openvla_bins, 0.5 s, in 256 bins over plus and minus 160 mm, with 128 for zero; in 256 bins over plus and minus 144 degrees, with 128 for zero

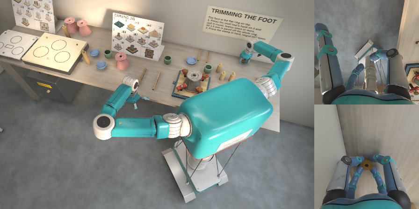R 704 -358 1667, 4 39 92, -88 46 -16, 23, tips 0 -17 123, 18 0 123, 0 19 122, -18 0 123. L -146 -2 1267, -1 52 85, -36 -80 48, 22, tips 0 18 111, 94 0 110, 0 -17 111, -94 0 110. Base. Camera 1256, 0 -52 -86

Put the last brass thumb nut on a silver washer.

128 102 83 128 128 128 16 128 128 128 128 128 128 128 128 128 128 128 128 128 128 128 128 128 128 45 128 128 128 128 128 128 128 128 128 128 128 128 128 128 128
